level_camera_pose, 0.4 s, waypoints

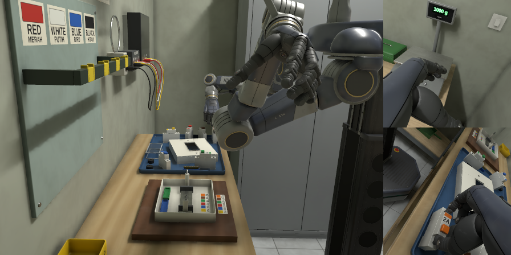R 118 411 1493, 0 100 0, 0 0 -100, 24, tips 15 19 124, 15 72 125, 6 44 72, -10 40 64, -21 39 57. L 98 59 464, -63 62 -47, -53 11 84, 96, tips 15 12 123, 21 -106 124, 4 -106 125, -13 -107 122, -28 -104 102. Base. Camera 483, 1 26 96, 100 -2 0
R530603623500600500500500400024t500500500i500500500m500500500r500500500l500500500 L525515366437562453447511584096t500500500i500500500m500500500r500500500l500500500 B500500500

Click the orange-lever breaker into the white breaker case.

R529587622500600500500500400009t501518496i502483496m500500495r500500495l500501496
